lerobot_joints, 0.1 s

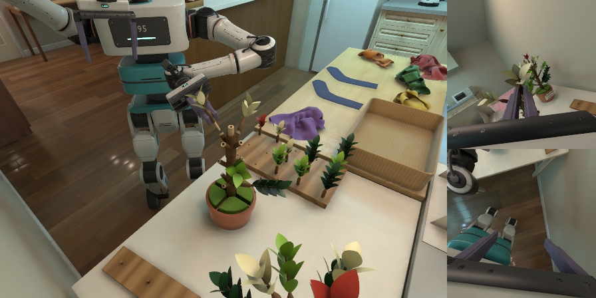R joints 129 20 -88 105 -45 104 -113, 285 -75 428, -9 -17 -98, 36 -92 12, 128. L joints 82 37 -101 123 -8 -110 81, 574 219 356, 92 39 -3, 35 -87 -34, 11. Torso joints 372. Base. Camera 1103 203 694, -76 7 -65, 11 99 -2
{"right_j1.pos": 129.3, "right_j2.pos": 20.2, "right_j3.pos": -88.0, "right_j4.pos": 105.4, "right_j5.pos": -45.3, "right_j6.pos": 104.3, "right_j7.pos": -112.5, "right_grip.pos": 100, "left_j1.pos": 82.4, "left_j2.pos": 37.5, "left_j3.pos": -100.9, "left_j4.pos": 123.5, "left_j5.pos": -8.3, "left_j6.pos": -109.8, "left_j7.pos": 81.1, "left_grip.pos": 8, "t1.pos": 372.3, "forward.pos": 0.0, "left.pos": 0.0, "turn_left.pos": 0.0}

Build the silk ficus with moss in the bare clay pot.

{"right_j1.pos": 129.3, "right_j2.pos": 20.1, "right_j3.pos": -88.0, "right_j4.pos": 105.4, "right_j5.pos": -45.2, "right_j6.pos": 104.4, "right_j7.pos": -112.5, "right_grip.pos": 100, "left_j1.pos": 82.1, "left_j2.pos": 38.1, "left_j3.pos": -101.5, "left_j4.pos": 123.8, "left_j5.pos": -9.6, "left_j6.pos": -108.9, "left_j7.pos": 81.9, "left_grip.pos": 0, "t1.pos": 372.2, "forward.pos": 0.1, "left.pos": 0.0, "turn_left.pos": 0.0}
